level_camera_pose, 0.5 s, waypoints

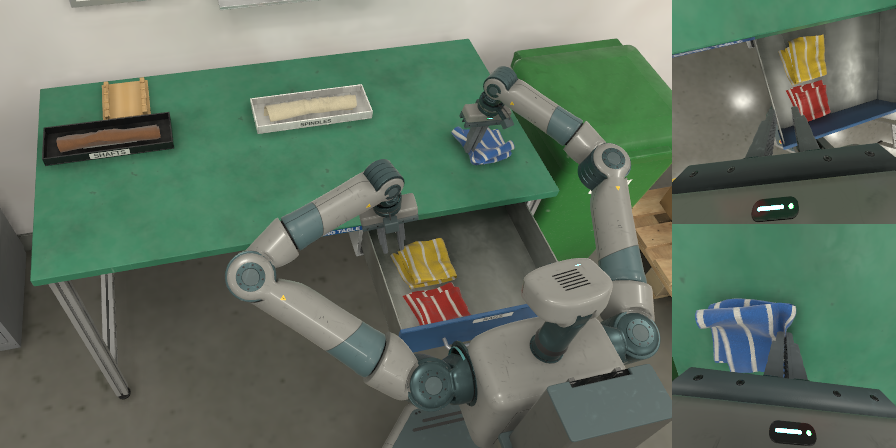R 459 1311 1293, -9 99 6, -97 -7 -24, 3. L 198 1234 874, 20 98 5, 97 -20 15, 28. Base. Camera 2195, 4 80 60, 100 -5 0
R615828573491599506403493476003 L549808468520598505597480515028 B500500500

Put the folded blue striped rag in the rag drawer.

R610797562520597514405523477003 L518804458535593509592464514028
